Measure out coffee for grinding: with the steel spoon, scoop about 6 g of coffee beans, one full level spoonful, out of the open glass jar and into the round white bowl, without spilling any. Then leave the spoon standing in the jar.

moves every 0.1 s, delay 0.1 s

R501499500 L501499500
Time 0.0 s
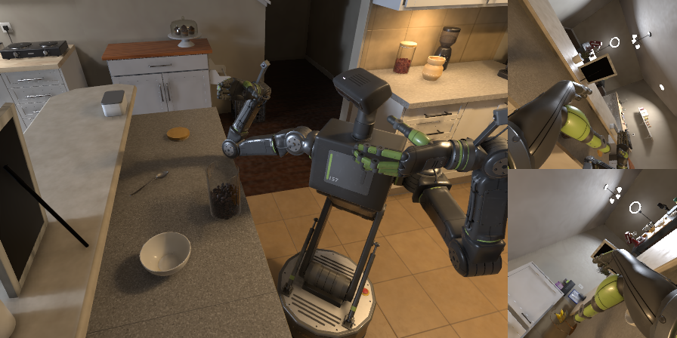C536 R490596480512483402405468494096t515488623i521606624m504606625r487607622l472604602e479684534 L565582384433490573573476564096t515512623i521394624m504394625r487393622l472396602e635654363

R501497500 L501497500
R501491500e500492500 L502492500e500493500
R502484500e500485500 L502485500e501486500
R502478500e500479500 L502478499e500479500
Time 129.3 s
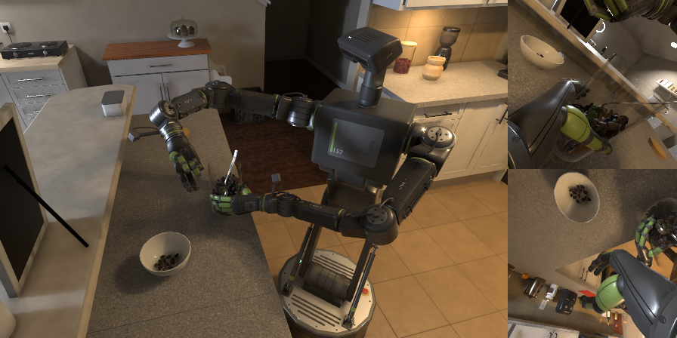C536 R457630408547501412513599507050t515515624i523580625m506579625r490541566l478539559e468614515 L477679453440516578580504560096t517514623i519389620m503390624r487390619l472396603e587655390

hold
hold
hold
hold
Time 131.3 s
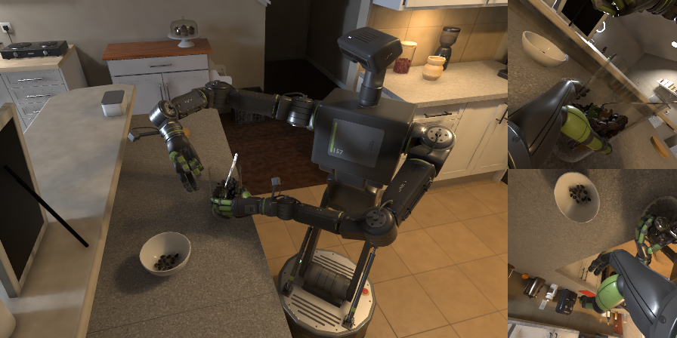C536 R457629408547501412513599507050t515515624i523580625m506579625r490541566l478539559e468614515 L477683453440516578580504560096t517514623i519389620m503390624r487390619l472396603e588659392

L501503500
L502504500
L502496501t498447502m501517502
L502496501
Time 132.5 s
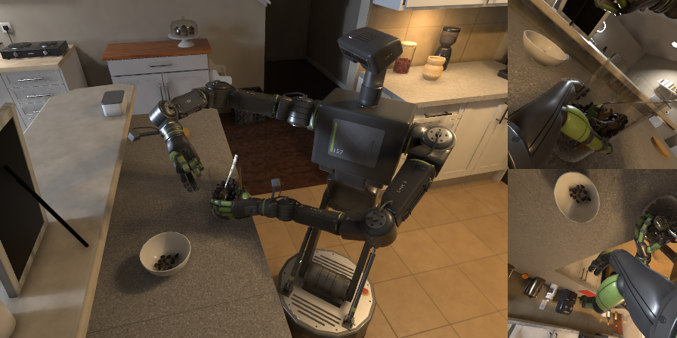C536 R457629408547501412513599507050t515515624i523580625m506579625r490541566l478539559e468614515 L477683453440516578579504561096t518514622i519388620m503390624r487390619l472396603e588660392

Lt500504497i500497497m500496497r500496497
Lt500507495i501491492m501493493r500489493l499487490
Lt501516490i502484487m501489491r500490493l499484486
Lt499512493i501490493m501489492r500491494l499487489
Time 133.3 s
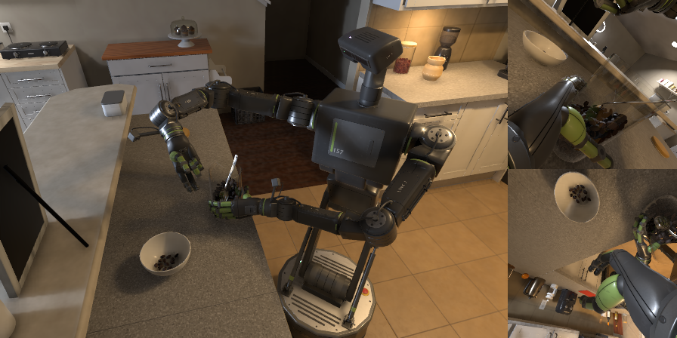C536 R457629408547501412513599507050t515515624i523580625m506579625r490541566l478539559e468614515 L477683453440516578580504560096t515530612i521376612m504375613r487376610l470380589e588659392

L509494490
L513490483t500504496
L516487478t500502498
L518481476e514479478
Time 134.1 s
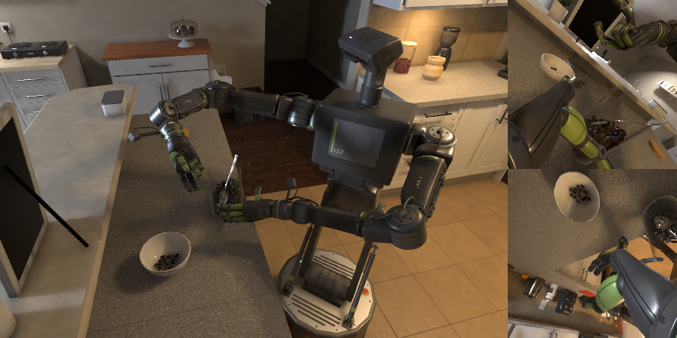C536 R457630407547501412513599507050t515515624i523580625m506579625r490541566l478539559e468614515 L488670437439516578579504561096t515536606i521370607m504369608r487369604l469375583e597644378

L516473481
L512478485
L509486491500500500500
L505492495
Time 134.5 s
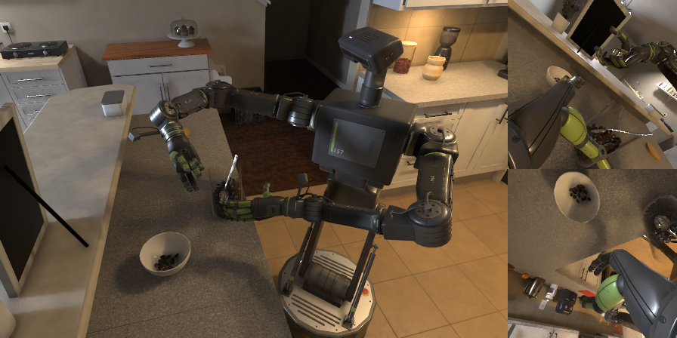C536 R457629407547501412513599507050t515515624i523580625m506579625r490541566l478539559e468614515 L494660429440516578579504561096t515536606i521370607m504369608r487369604l469375583e605633371

L503496498
hold
hold
hold
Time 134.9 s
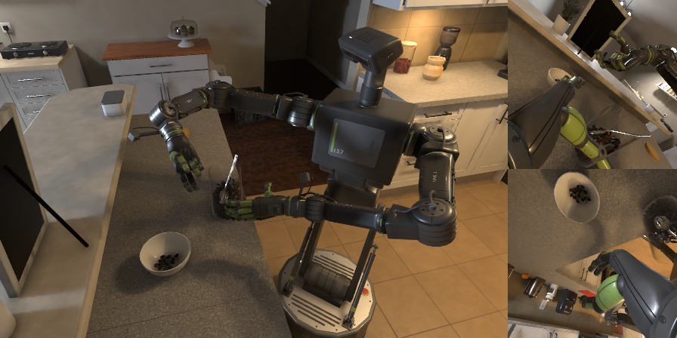C536 R457629408547501412513599507050t515515624i523580625m506579625r490541566l478539559e468614515 L495659428440517578579504561096t515536606i521370607m504369608r487369604l469375583e606632370

hold
hold
hold
hold
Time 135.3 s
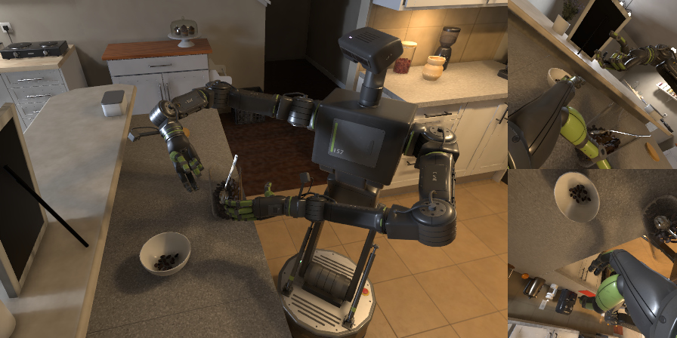C536 R457629408547501412513599507050t515515624i523580625m506579625r490541566l478539559e468614515 L495659428440516578579504561096t515536606i521370607m504369608r487369604l469375583e606632370

hold
hold
hold
hold
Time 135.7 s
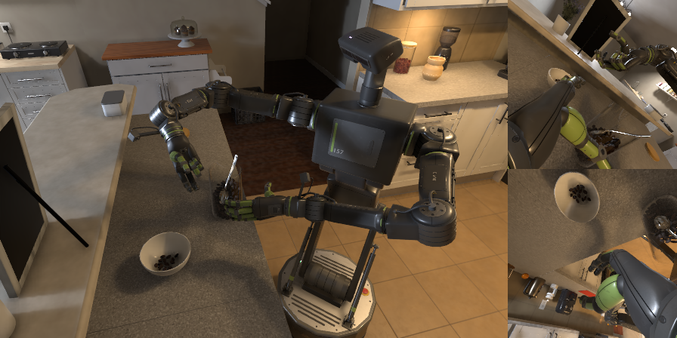C536 R457629408547501412513599507050t515515624i523580625m506579625r490541566l478539559e468614515 L495659428440517578579504561096t515536606i521370607m504369608r487369604l469375583e606632370

hold
hold
hold
hold
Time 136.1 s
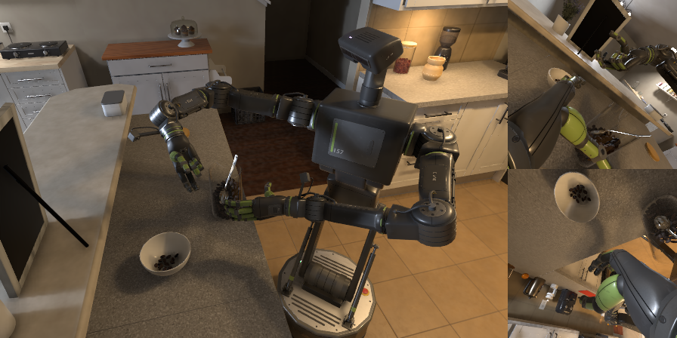C536 R457629408547501412513599507050t515515624i523580625m506579625r490541566l478539559e468614515 L495659428440517578579504561096t515536606i521370607m504369608r487369604l469375583e606632370

done
